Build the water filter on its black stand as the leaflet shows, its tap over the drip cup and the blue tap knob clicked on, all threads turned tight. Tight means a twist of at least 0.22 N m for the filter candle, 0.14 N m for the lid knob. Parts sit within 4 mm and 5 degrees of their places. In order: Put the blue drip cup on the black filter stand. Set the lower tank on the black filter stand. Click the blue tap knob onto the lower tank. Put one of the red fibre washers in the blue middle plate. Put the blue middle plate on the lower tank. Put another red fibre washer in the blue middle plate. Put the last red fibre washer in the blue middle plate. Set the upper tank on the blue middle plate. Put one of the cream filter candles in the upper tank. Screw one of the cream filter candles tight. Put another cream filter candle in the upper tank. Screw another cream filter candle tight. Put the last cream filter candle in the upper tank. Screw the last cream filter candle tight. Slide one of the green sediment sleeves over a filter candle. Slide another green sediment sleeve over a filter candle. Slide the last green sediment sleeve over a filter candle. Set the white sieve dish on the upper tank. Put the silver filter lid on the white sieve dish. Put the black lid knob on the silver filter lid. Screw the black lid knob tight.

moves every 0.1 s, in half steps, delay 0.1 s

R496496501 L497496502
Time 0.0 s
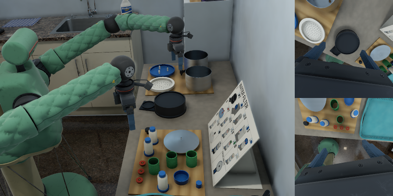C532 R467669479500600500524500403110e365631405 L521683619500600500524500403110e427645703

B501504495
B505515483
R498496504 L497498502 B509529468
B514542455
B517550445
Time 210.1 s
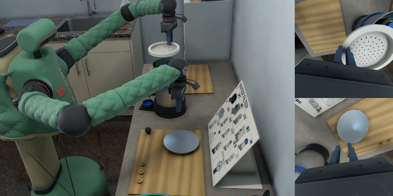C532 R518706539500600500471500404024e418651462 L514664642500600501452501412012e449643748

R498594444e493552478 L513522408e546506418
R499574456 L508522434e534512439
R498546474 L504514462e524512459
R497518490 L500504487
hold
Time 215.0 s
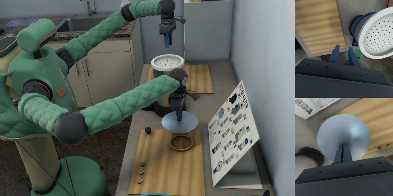C532 R517709536500600500472500404005e415656458 L511664644500600500452500412028e450643746

R493380548e524454542 L463496613e450526583
R493378548e525452543 L463496611e450526576
R492378549e526450548 L465494602e452526566
R490380550e526450551 L474494575e468522544
R491384552e525452553 L484496545e484514522
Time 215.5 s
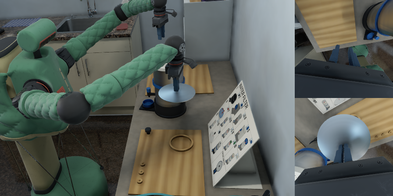C532 R515677549500600500471500404005e419642467 L502664673500600500452500412028e434648770

R491400567e530452563 L492498519
R488424587e538460569
R485452606e543468573
R481478620e548476577
R480496626e549484578
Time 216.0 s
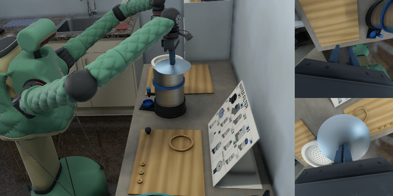C532 R512657576500600500472500404005e427627485 L501664677500600500452500412028e431650774

R481504625e549488581
R483516613500500500500e547496575
R483524600e544504567
R486522571e534508552
R492514539e523508533 L498496497
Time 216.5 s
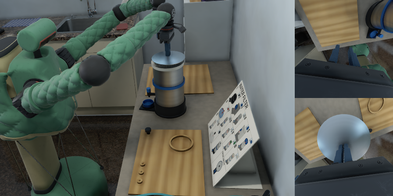C532 R509662604500600499472499404005e436624502 L501664677500600500452500412028e431650774

R495502514
hold
R498496497
hold
hold
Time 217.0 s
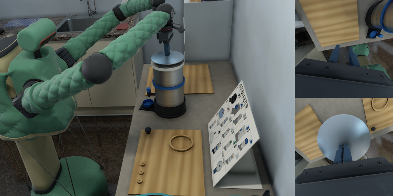C532 R508663606500600500472500404005e436624503 L501664677500600500452500412028e431650774

hold
R496496495 L496496495
R497498492 L497496492
hold
hold
hold
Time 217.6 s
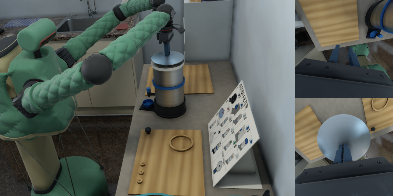C532 R509663606500600500472500404005e436624503 L501664676500600500452500412028e431650773

hold
R496506498
R496516498502500499500
R496518498
R496514498
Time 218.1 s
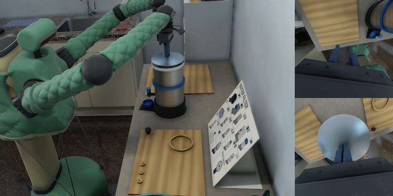C532 R508665606500600500472500404005e437625502 L501664676500600500452500412028e431650773

R496506498
R497500500
hold
hold
R498498497500500500513
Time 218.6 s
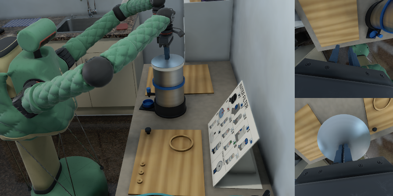C532 R508667606500600500472500404005e437626502 L501664676500600500452500412028e431650773

hold
hold
hold
R498494497
R496470495
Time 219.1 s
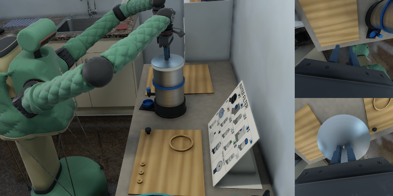C532 R508667606500600500472500404018e437626502 L501664676500600500452500412028e431650773

R490448487
R472446456500496500500e479488476
R454462419500494500528e461498439
R443488395500494500500e456518415
R442514391500494500500e454532409
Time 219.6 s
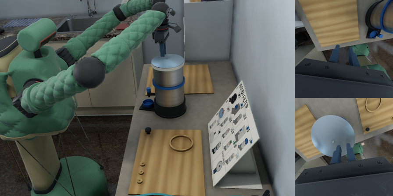C532 R502658594500600500474500403018e431623494 L501664676500600500452500412028e431649773

R445540398500492500500e456542413
R450558410500492500500e460550417
R456578425500492500500e468556429
R463594438498494501500e476560438
R469604446500494503500e482564446
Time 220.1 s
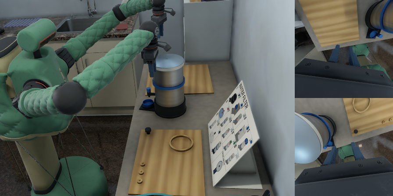C532 R488673570501600500481500402046e416633469 L501664676500600500452500412028e431650773

R474606452501492502500e485562454
R476610458500492500500e487560460
R477614463500494500500e489562466
R479614466500494500500e491564469
R480610467500494500500e491558472
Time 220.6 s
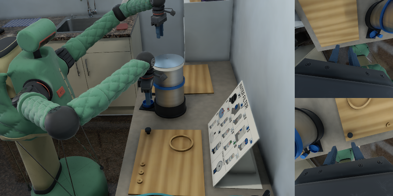C532 R482704558500600500487500401046e410649456 L501664676500600500452500412028e431650773

R481604469500494500500e492554476
R483596470500494500500e491550479
R486568478e495536486
R492538489500498500500
R495516496500498500500
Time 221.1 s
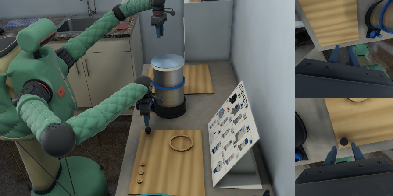C532 R478728551500600500492500400046e405662448 L501664676500600500452500412028e431650773

hold
R497496500
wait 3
R498496501
R500496503
hold
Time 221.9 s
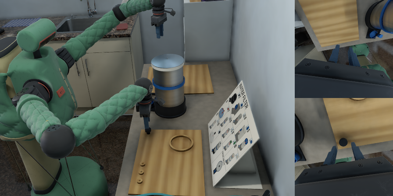C532 R478730551500600500493500400046e405663448 L501664676500600500452500412028e431650773

hold
hold
R497516500
R497532500
R498536501
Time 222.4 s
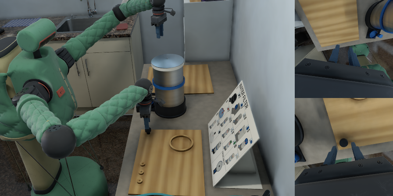C532 R478732551500600500493500400046e405664448 L501664676500600500452500412028e431650773

R498532501
R498526501
R497520500
R497510500
hold
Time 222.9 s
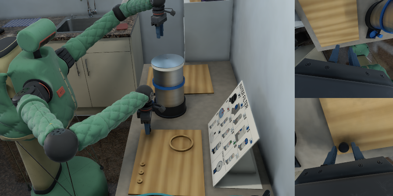C532 R478740551500600500493500400046e406668448 L501664676500600500452500412028e431650773

R498498501
R498496501499500498474
Re509492508
hold
hold
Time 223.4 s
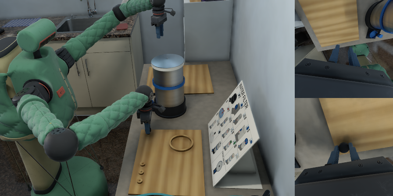C532 R478740551501600500493500400030e407667448 L501664676500600500452500412028e431650773

hold
hold
R500470503500498500500
R504438509500494500500
R509408521500486500500
R513388530500480500500e525456529
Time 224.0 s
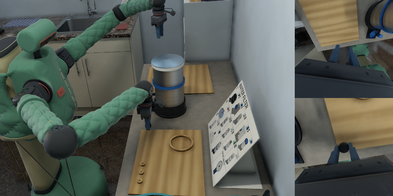C532 R479732552501600500496500400030e407664449 L501664676500600500452500412028e431650773

R515382534500478500500e528452534
R517378535500476500500e529448538
R518378537500474500500e531452541
R518378537500474500500e531450544
R519380538500476500500e533454547
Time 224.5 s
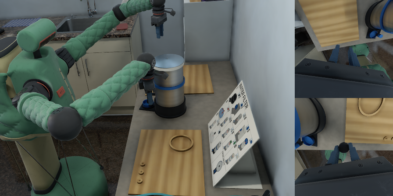C532 R484697563500600500521500402030e413648458 L501664676500600500452500412028e431650773

R520380540500476500500e534452552
R523382543500476500500e538456557
R525386549500476500500e543458563
R529394558500474500500e547458572
R536408568500474500500e552460581
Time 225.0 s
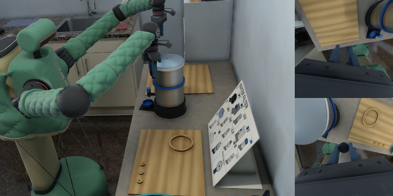C532 R491666576500600500543500410030e421634473 L501664676500600500452500412028e431650773

R546434583500474500500e563472593
R551458597500476500500e570484602
R553474600499478498500e568490606
R550482593500480497500e561496600
R534488565502484499500e543502573
